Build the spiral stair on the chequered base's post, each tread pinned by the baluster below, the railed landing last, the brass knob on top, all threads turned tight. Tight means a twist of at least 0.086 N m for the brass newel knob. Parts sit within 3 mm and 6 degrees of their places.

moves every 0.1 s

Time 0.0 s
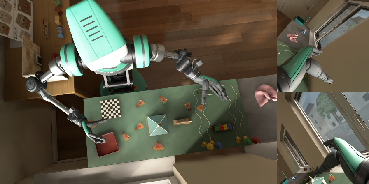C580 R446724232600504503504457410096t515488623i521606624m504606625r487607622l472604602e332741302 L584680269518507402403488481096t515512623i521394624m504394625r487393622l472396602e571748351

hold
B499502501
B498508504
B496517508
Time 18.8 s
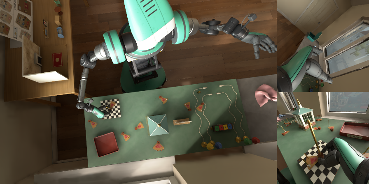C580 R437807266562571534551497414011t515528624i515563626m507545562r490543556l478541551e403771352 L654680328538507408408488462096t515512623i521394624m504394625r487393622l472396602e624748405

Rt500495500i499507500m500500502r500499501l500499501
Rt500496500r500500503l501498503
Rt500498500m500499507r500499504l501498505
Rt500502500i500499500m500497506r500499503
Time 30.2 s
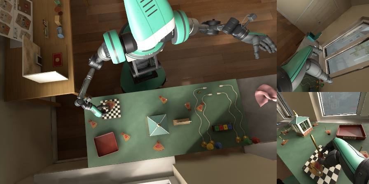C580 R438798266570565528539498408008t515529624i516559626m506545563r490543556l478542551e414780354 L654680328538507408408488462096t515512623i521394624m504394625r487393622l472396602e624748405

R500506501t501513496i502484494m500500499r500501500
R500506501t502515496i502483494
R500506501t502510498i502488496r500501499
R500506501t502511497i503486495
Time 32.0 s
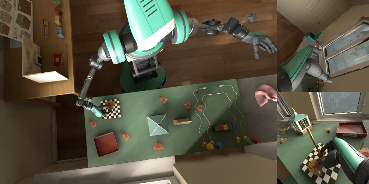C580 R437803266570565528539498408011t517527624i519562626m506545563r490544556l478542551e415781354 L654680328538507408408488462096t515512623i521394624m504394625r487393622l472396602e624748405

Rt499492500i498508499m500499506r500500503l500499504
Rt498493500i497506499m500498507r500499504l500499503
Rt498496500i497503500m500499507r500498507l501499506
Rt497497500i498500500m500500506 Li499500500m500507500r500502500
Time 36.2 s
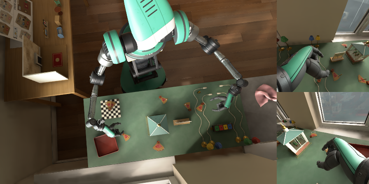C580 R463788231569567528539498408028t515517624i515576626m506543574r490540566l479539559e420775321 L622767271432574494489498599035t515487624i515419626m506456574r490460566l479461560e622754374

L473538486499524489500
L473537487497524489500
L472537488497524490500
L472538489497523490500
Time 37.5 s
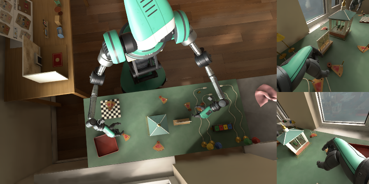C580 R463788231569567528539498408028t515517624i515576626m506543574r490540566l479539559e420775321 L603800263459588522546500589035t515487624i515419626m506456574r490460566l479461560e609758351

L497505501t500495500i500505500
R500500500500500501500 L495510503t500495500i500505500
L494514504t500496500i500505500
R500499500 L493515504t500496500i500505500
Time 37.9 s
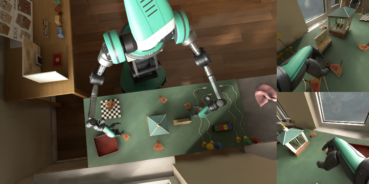C580 R463788231568567528539499408028t515517624i515576626m506543574r490540566l479539559e419775321 L601804264458588522546500589027t516482624i515425626m506456574r490460566l479461560e608760352

L493514503i500506500
L494512503t500496500i500506500
L495509502i500506500
L497506501t500496500i500506500
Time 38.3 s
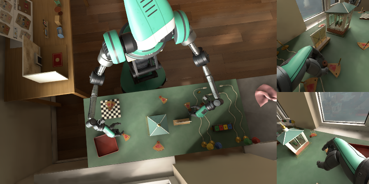C580 R463788231568567528539499408028t515517624i515576626m506543574r490540566l479539559e419775321 L599809265458588522546500589019t516478624i515432626m506456574r490460566l479461560e607762353

Lt500496500i500506500
L500501501t499496500i500506500
L500500501t499496500i500506500
Lt499496500i500506500
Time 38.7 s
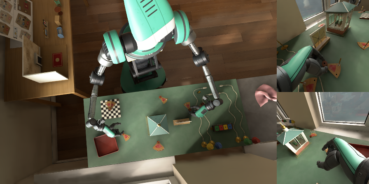C580 R463788231568567528539499408028t515517624i515576626m506543574r490540566l479539559e419775321 L599809265458588522546500589011t515473624i515439626m506456574r490460566l479461560e607762354

Lt500496500i501507500
Li501505498
Lt501491498i502510496m500500498r500500498l500500498
Lt502484495i503515494m500500497r500500497l501500497
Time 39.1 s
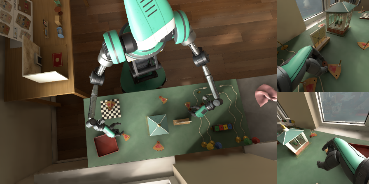C580 R463788231568567528539499408028t515517624i515576626m506543574r490540566l479539559e419775321 L599809265458588522546500589009t515473625i516442625m506456573r490460565l478461559e607762354

Lt502482494i502516494m500500497
Lt502481495i502517494m500500497r500500497l501499497
R501498501 L500498501t502483495m500500497r500500497
R507488503 L500487504500498500500m500500497l500500498
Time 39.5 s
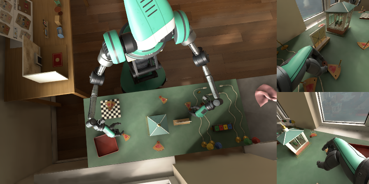C580 R463787231568567528539499408028t515517624i515576626m506543574r490540566l479539559e419775321 L599809265458588522546500589008t515471624i516442626m506456569r490460561l479460555e607762354

R514476507 L500475510500494500500i503518493m500500497r500500497l500500498e514500523
R521464510 L500469523500487500500
R526457513 L500470536500481501500m500500497r500500497l500499498
R530453515 L499471544500477501500
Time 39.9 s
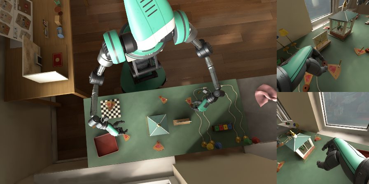C580 R471775235568568528539499408028t515517624i515576626m506543574r490540566l479539559e419775321 L599798273456589515531500595008t515471624i516442626m506456567r491460559l479460553e614764370

R535455516 L499471546500475501500m500500497r499499498l500499498
R543469519 L499471547500475501500
R550484522 L499472546500475501500t503483495m500499497
R554495525500500499500 L497474542500478501500r500499499l500499499
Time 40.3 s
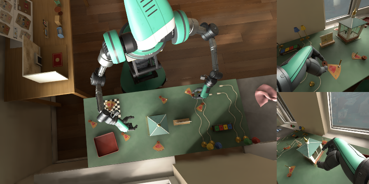C580 R491762244568568528539499408028t515517624i515576626m506543574r490540566l479539559e421775319 L598786294454589496492501600008t515471624i516442626m506455563r490459557l478459552e622754401

R554498525 L496477536500481501500e498477549
R550500523 L497482528501485501500
R544500520 L500487521501488501500r500498499
R535499515 L501492512
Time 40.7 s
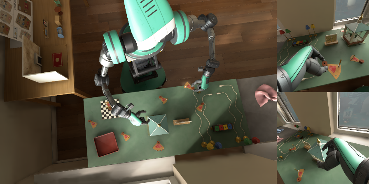C580 R510762252568568528539499408028t515517624i515576626m506543574r490540566l479539559e427778319 L597779304455588487472500596008t515471624i516442626m506454562r490457556l478458551e619750417

R526499512 L502498505500497500500
R515500507
L501500500
hold
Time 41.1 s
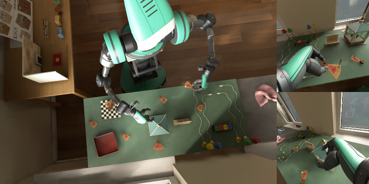C580 R516762255568568528539499408028t515517624i515576626m506543574r490540566l479539559e430779319 L597779304455588486471500596008t515471624i516442626m506454562r490457556l478458551e618751418

hold
L500500500
hold
B499493494
B498481485
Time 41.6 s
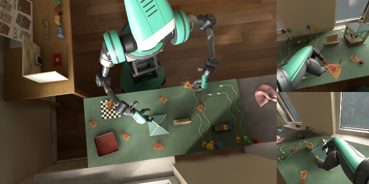C580 R515762255568568528539499408028t515517624i515576626m506543574r490540566l479539559e429779319 L597779304455588486471500596008t515471624i516442626m506454562r490457556l478458551e617751418

B496467474
B495457466
B494450460
B493447458
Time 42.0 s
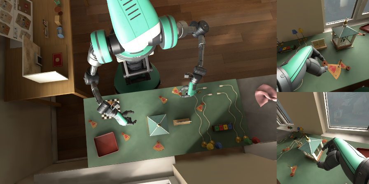C580 R482762250571567521529499404028t515517624i515576626m506543574r490540566l479539559e408779322 L568779291454588491482500598008t515471624i516442626m506454562r490457556l478458551e604751404

B493449460
B494456465
B496466472
B498479482
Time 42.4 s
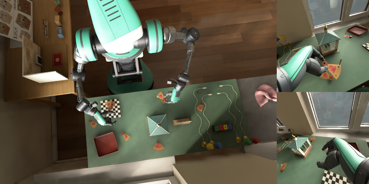C580 R454762250573567514520499402028t515517624i515576626m506543574r490540566l479539559e384779329 L544778282454588495490500600008t515471624i516442626m506454562r490457556l478458551e587751390

R504499500
hold
hold
hold
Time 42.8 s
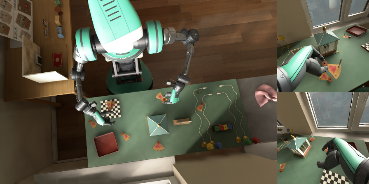C580 R453762250572568514519499402028t515517624i515576626m506543574r490540566l479539559e381779330 L542779281453588496491500600008t515471624i516442626m506454562r490457556l478458551e586751389

hold
hold
hold
hold
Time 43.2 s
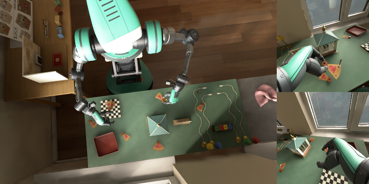C580 R451762250573567514519499402028t515517624i515576626m506543574r490540566l479539559e381779330 L541779281453588496491500600008t515471624i516442626m506454562r490457556l478458551e585751389

hold
hold
R493488499 L488494495500500503500
R486474497 L476488489499499506500
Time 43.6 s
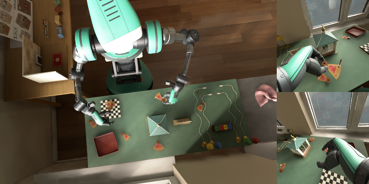C580 R450759249573568513519499402028t515517624i515576626m506543574r490540566l479539559e381779329 L539777280451587496491500600008t515471624i516442626m506454562r490457556l478458551e586751388

R480461495 L465482482499499509500
R477456494 L458479479499499512500
R474450493 L454476477499499513500
R472447493 L451476477498499514500
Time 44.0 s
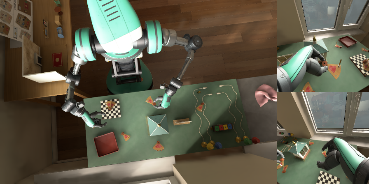C580 R440740247572568513519499402028t515517624i515576626m506543574r490540566l479539559e377771320 L521769272438578494490500599008t515471624i516442626m506454562r490457556l478458551e589748375

R472446493 L448477477498499513500
R472446493 L444481477499499511500
R472447493 L441488479499499508500
R472447493 L439495483499499505500
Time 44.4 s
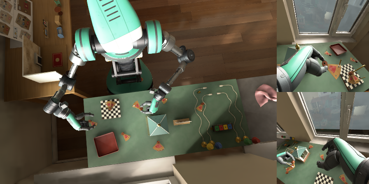C580 R429718244572568514519499402028t515517624i515576626m506543574r490540566l479539559e373758309 L498762263428569492488500599008t515471624i516442626m506454562r490457556l478458551e580762356

R472447494 L438499487
R473447494 L437499491500498500500
R475452495e490458488 L437499496500498497500
R478458495e489461493 L436498501501498494500
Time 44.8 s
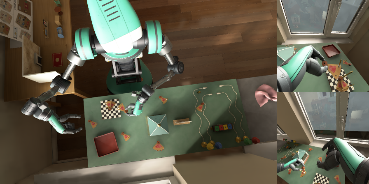C580 R418698242572568514520499402028t515517624i515576626m506543574r490540566l479539559e370741302 L473762259429570490486500599008t515471624i516442626m506454562r490457556l478458551e563771340

R482466496e490468497 L436498507501498488500
R487475497e492475499 L437498511502498483500
R493486498e494486501 L443498513503499481500
Re497494501 L450499512503499482500
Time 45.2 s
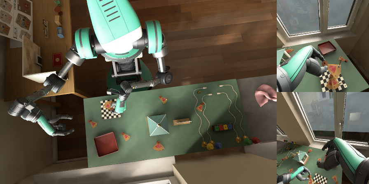C580 R413689241572568514520499402028t515517624i515576626m506543574r490540566l479539559e367730301 L449762264446584492484499599008t515471624i516442626m506454562r490457556l478458551e541769321

L462504510502499486500
L473508507501499490500
L486507504501500495500
hold
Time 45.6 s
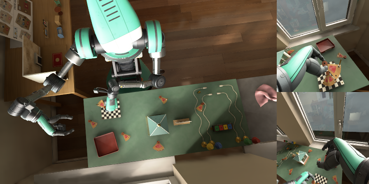C580 R413689241573567513519499402028t515517624i515576626m506543574r490540566l479539559e367730301 L440765266457590493482500598008t515471624i516442626m506454562r490457556l478458551e527765314

L501500500500500500500
hold
hold
L500502502499501500500
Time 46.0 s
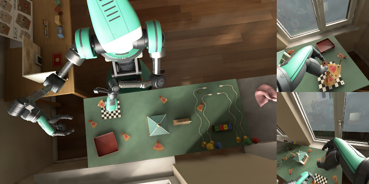C580 R413689241573567513519499402028t515517624i515576626m506543574r490540566l479539559e367730301 L440765266457590493483500598008t515471624i516442626m506454562r490457556l478458551e528765314

L500505503497501501500
L501505503
L501504502498500501500
L501504501
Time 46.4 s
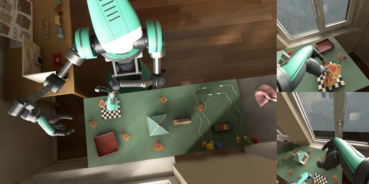C580 R413689241573567513519499402028t515517624i515576626m506543574r490540566l479539559e367730301 L440767267456589490483503599008t515471624i516442626m506454562r490457556l478458551e529766316

L500506500
L500507500
L500508500
L500510500
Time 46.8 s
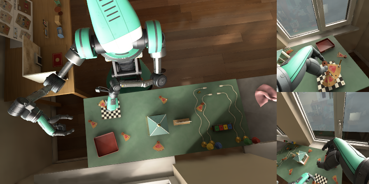C580 R413689241573567513519499402028t515517624i515576626m506543574r490540566l479539559e367730301 L440770267456589490483503599008t515471624i516442626m506454562r490457556l478458551e530768317

L500513501
L500517501
L500520501e507505506
L499523501
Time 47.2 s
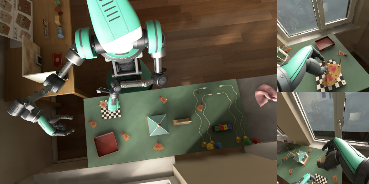C580 R413689241573567513519499402028t515517624i515576626m506543574r490540566l479539559e367730301 L440777267456589490483503599008t515471624i516442626m506454562r490457556l478458551e532770319

R500499501 L500523501
L500520501
L500514501
L500508501
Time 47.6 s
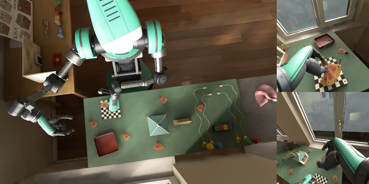C580 R413689241573567513519499402028t515517624i515576626m506543574r490540566l479539559e367730301 L440785267456589490483503599008t515471624i516441626m506454562r490457556l478458551e534772322

hold
hold
hold
L499500501500501500500
L499502501
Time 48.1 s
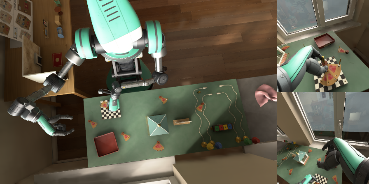C580 R413689241573567513519499402028t515517624i515576626m506543574r490540566l479539559e367730301 L440785267456589490483503599008t515471624i516441626m506454562r490457556l478458551e534772322

L500505501500501500500
L500506501500501500500
L499506500
L499506501
